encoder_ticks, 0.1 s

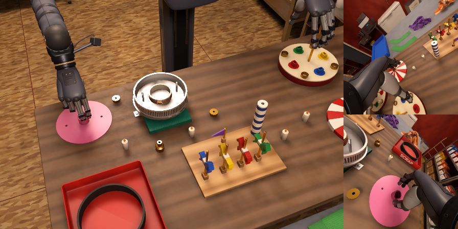R joints 127 96 -124 99 82 -56 8, 479 -544 58, 1 1 -100, 100 -4 1, 46, tips 15 16 125, 24 77 126, 6 77 126, -10 40 66, -21 39 60. L joints 97 26 -67 88 63 -97 54, 613 98 248, 0 0 -100, -100 0 0, 96, tips 15 12 123, 21 -106 124, 4 -106 125, -13 -107 122, -28 -104 102. Torso joints 617. Base. Camera 1233 -533 833, -61 22 -76, 36 93 -2
3488,3143,637,3173,2986,1417,2134,46,15,16,125,24,77,126,6,77,126,-10,40,66,-21,39,60,3152,2346,1290,3046,2763,943,2665,96,15,12,123,21,-106,124,4,-106,125,-13,-107,122,-28,-104,102,617,0,0,2048

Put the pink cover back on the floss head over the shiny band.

3476,3136,627,3136,3021,1437,2070,46,15,16,125,24,77,126,6,78,126,-10,40,66,-21,39,60,3152,2346,1290,3046,2763,943,2666,96,15,12,123,21,-106,124,4,-106,125,-13,-107,122,-28,-104,102,617,0,0,2048
